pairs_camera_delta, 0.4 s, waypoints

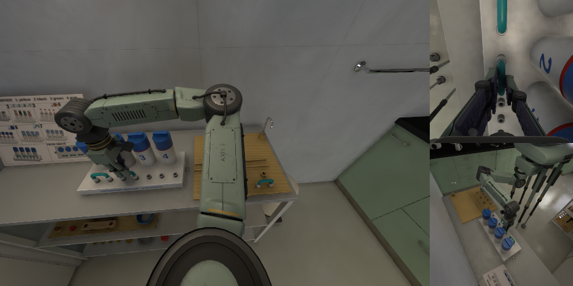R -341 104 536, 0 70 71, -9 -71 70, 11. Base. Head -5 45. Camera 547, 0 -71 -71

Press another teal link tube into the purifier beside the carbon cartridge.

position x=+0 y=-1 z=-1 rotation rx=+0.1 ry=+0.0 rz=+0.0 grip=+13 | base forward=+0 left=+0 turn_left=+0.0
